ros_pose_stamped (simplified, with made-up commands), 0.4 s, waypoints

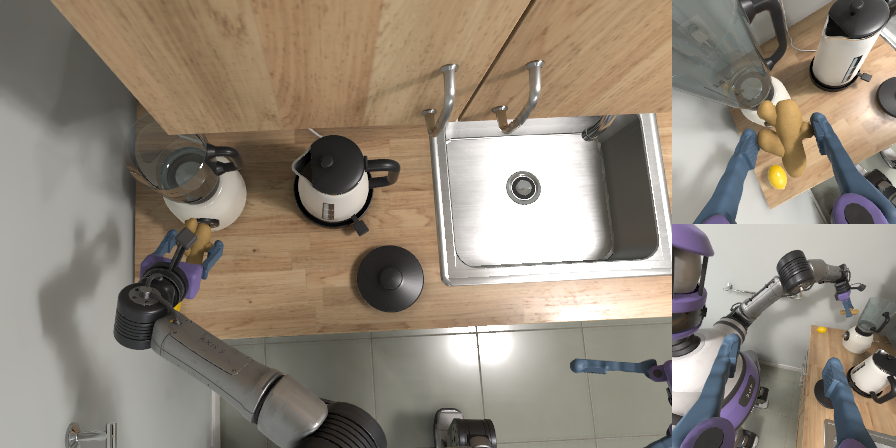R 329 -68 544, -19 89 -41, 97 10 -22, 100. L 593 475 305, 56 -14 -81, -28 -96 -3, 64. Camera 456 246 1247, 17 -2 -99, -5 -100 1
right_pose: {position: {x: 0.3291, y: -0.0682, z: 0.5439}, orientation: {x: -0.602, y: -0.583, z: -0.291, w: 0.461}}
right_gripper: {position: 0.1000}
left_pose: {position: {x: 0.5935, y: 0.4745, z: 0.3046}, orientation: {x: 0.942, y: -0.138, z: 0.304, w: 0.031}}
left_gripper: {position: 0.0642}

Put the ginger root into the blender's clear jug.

right_pose: {position: {x: 0.3292, y: -0.0682, z: 0.5439}, orientation: {x: -0.602, y: -0.583, z: -0.291, w: 0.461}}
left_pose: {position: {x: 0.6617, y: 0.5216, z: 0.4102}, orientation: {x: 0.899, y: -0.104, z: 0.422, w: 0.044}}
left_gripper: {position: 0.0543}
